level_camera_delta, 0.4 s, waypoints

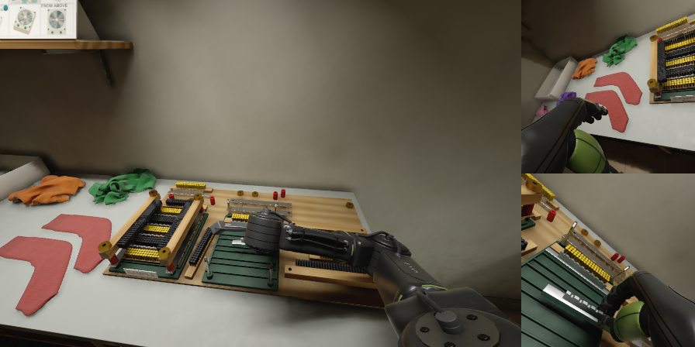R 12 486 398, 5 99 13, 12 -13 98, 0, tips 15 40 124, 23 53 125, 6 54 125, -10 43 56, -22 41 51. L -475 327 157, 0 100 0, 50 0 -87, 96, tips 15 12 123, 21 -106 124, 4 -106 125, -13 -107 122, -28 -104 102. Base. Camera 591, 0 54 84, 100 0 0

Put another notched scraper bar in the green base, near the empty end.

R447507474503500499500t502516494i498491496m499492496r500500500l501499501 L500501500500500500500 B500500500
